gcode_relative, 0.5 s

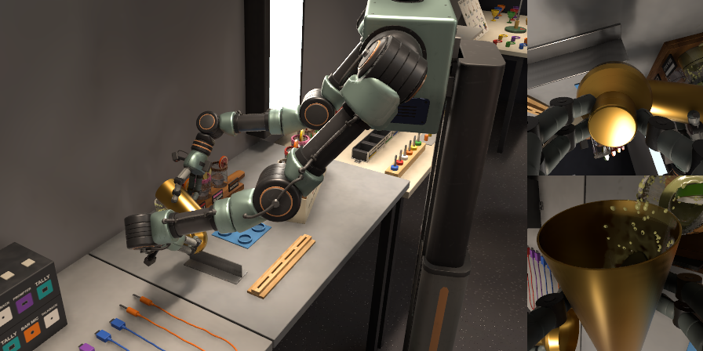R 611 -62 125, 22 62 -75, -13 -74 -66, 63, tips 0 -41 145, 12 40 146, -12 40 146. L 538 119 134, -11 -80 -59, 87 -36 32, 30, tips 0 23 145, 12 -24 147, -12 -23 147. Base. Camera 102 1249 970, 18 -86 -48, -98 -20 0

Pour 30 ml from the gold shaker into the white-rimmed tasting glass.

T1 G91 G1 X-12.7 Y-34.1 Z11.8 A0.1 B0.2 C-4.7 S48.4
T2 G91 G1 X-26.1 Y-55.1 Z3.8 A0.9 B7.5 C-0.5 S14.7
